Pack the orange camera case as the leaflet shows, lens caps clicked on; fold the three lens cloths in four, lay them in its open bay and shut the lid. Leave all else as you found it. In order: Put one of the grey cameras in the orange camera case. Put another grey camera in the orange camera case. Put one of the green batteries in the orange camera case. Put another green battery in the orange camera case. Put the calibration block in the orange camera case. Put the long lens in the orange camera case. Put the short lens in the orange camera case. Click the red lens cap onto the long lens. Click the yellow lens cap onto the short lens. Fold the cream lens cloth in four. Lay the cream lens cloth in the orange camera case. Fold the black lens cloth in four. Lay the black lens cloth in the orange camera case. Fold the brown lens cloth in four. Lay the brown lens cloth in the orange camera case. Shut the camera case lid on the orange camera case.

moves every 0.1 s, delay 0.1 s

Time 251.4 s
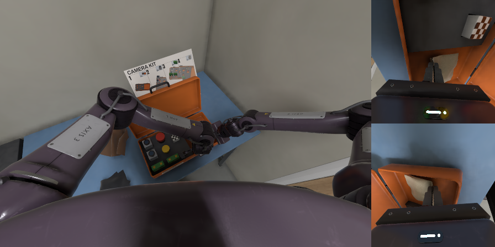C559 R531676334462589524544541420003e609566287 L514676324498589545455459580003e452573303 E497558

hold
L499499499
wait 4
R498499499
hold
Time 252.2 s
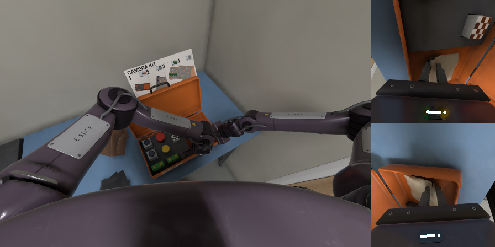C559 R532676334462589525544541420016e609566287 L514676324498589545455459580016e452573303 E497558

hold
hold
R500493497498500499500 L500492497498500499500
R501487495496500498500 L501486495496500498500
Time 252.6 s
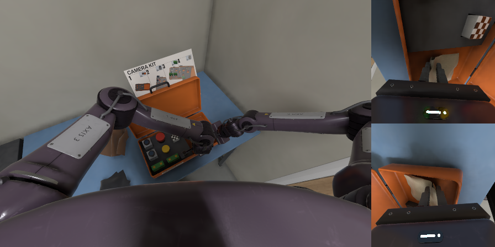C559 R531676334462589524545541420016e609566287 L514676324498590544455460580016e452573303 E497558

R502485495496500497500 L502483494496500497500
R502485495496500497500 L501482494495500497500
R501485495495500497500 L499483495494501497500
R501485496494500496500 L497484496493502498500
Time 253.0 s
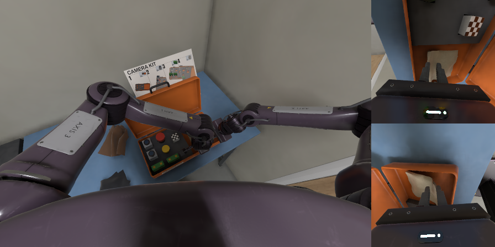C559 R533669332466592518546533417016e610562288 L515668322503593536454469583016e446569305 E497558

R501486498494501495500e492489511 L494483497491503499500
R500486500493502494500 L491482497488505499500
R500485500491503493500 L489479498486506498500e481485502
R500484500491503492500 L486478496486506498503e480485501
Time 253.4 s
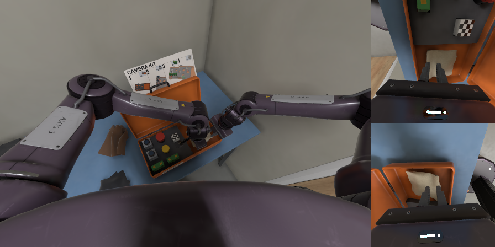C559 R533663332473596509546521414016e607558291 L512661321507597522459483589016e440565306 E497558

R501482499491504492500 L481479494487506499500e479487500
R503481497492505492507 L476481491489506500510
R505481495493507493500 L468484488494507502500
R506482493495509494516 L460487486498507504517
